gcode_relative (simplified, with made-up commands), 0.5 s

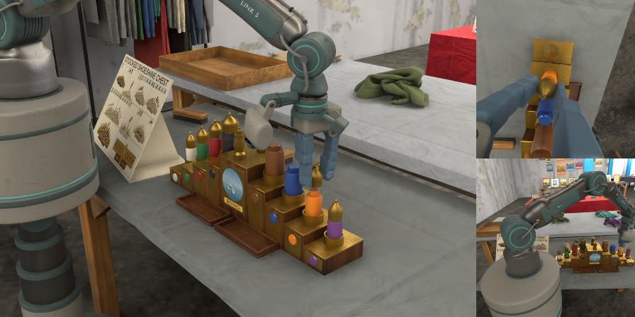R 491 -532 883, -1 1 -100, -100 -1 1, 31. Base. Camera -52 -1373 1340, 39 84 -38, 90 -43 -3

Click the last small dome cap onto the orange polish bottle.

G91 G1 X-0.3 Y0.6 Z-24.2 A0.0 B0.0 C0.0 S21.8
